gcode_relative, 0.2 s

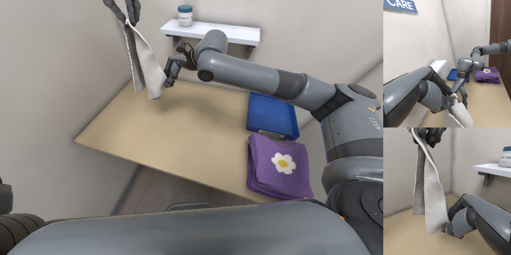R 569 64 222, -18 58 -80, 95 32 2, 0, tips 16 38 124, 24 51 125, 6 52 126, -13 48 121. L 595 136 410, -34 -25 -91, -30 94 -15, 0, tips 17 -34 124, 24 -51 125, 6 -51 123, -13 -48 121. Base. Head -4 55. Camera 123 -5 537, 57 -4 -82, -7 -100 0

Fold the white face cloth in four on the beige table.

T1 G91 G1 X-6.1 Y-14.7 Z9.3 A-3.6 B-3.0 C-1.7 S0.0
T2 G91 G1 X-5.5 Y1.3 Z-6.4 A-0.5 B-0.8 C-0.3 S0.0
